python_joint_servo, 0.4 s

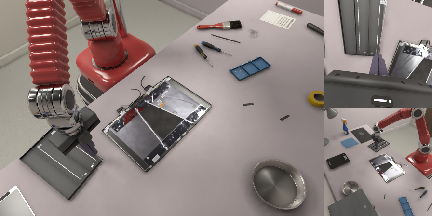R joints 44 20 104 0 56 -49, 396 -368 62, 0 1 -100, -8 100 1, 1. Camera 797 -412 720, -43 39 -82, 74 67 -6
arm.servo_j([0.775, 0.349, 1.823, 0.001, 0.976, -0.860])
arm.gripper.move(0.001)

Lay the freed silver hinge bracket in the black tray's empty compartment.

arm.servo_j([0.908, 0.456, 1.664, -0.002, 1.028, -1.041])
arm.gripper.move(0.003)
